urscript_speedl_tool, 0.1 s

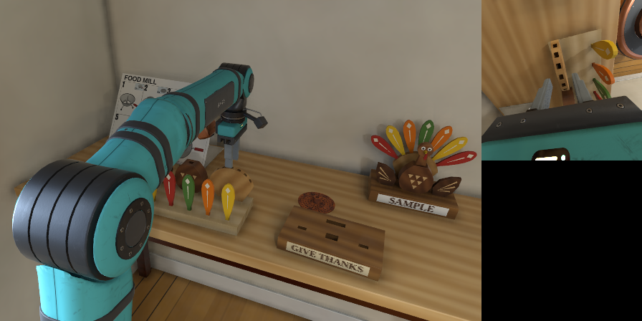R -6 446 830, 0 100 0, -32 0 -95, 40. Camera 606, 2 48 88, 100 -4 0

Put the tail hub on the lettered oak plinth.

speedl(in_tool([0.002, 0.002, 0.098, 0.00, 0.00, 0.00]), a=5)
rq_move(163)
